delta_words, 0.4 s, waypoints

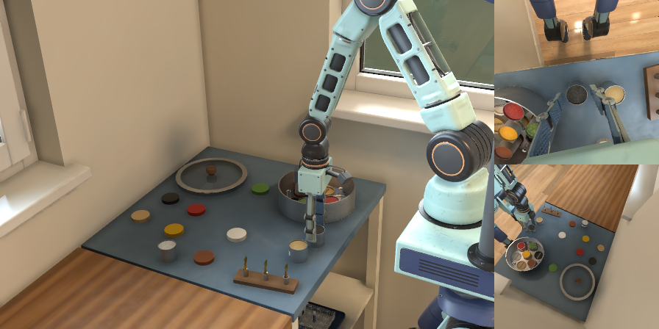R 128 941 1409, 0 100 0, -37 0 -93, 62. Base. Camera 990, -2 47 88, 100 5 0

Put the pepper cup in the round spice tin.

R right 0 tipaway 0 close 21 B500500500
